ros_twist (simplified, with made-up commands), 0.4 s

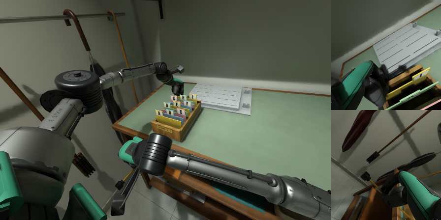R 295 317 41, 21 18 -96, -6 98 17, 1, tips 15 39 124, 24 54 126, 7 54 125, -10 43 56, -22 41 51. L 706 376 60, -7 -21 -98, -100 -3 8, 0, tips 21 -44 80, 17 -52 126, 7 -44 75, -10 -41 66, -22 -39 60. Base. Head 36 24. Camera 180 54 417, 62 54 -57, 57 -81 -14

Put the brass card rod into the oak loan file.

right_twist: {linear: {x: 0.055, y: -0.002, z: -0.001}, angular: {x: 0.00, y: 0.00, z: 0.00}}
right_gripper: {position: 0.000}
right_thumb: {thumb_x: 0.000, thumb_y: 0.000, thumb_z: 0.000}
right_index: {index_x: 0.000, index_y: 0.000, index_z: 0.000}
right_middle: {middle_x: 0.000, middle_y: 0.000, middle_z: 0.000}
right_ring: {ring_x: 0.000, ring_y: 0.000, ring_z: 0.000}
right_little: {little_x: 0.000, little_y: 0.000, little_z: 0.000}
left_twist: {linear: {x: 0.000, y: 0.000, z: 0.000}, angular: {x: 0.00, y: 0.00, z: 0.00}}
left_gripper: {position: 0.000}
left_thumb: {thumb_x: 0.000, thumb_y: 0.000, thumb_z: 0.000}
left_index: {index_x: 0.002, index_y: 0.012, index_z: -0.005}
left_middle: {middle_x: 0.000, middle_y: 0.000, middle_z: 0.000}
left_ring: {ring_x: 0.000, ring_y: 0.000, ring_z: 0.000}
left_little: {little_x: 0.000, little_y: 0.000, little_z: 0.000}
cmd_vel: {linear: {x: 0.000, y: 0.000}, angular: {z: 0.000}}
head: {pan: 0.00, tilt: 0.00}
